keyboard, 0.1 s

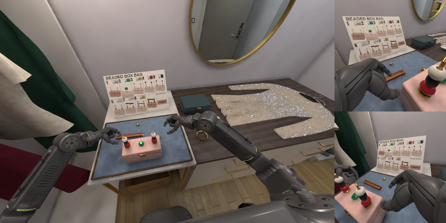R -1 455 336, -70 67 -25, -35 -1 94, 23, tips 13 14 105, 13 64 105, 5 37 62, -8 34 55, -18 32 50. L -255 508 312, 62 78 0, 2 -2 -100, 24, tips 13 -14 104, 13 -65 106, 5 -36 62, -8 -34 56, -18 -33 50. Base. Camera 1464, 0 71 71, 100 0 0

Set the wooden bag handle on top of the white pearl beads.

R> x1 L> d1 f15 w16 q2 j2 x1
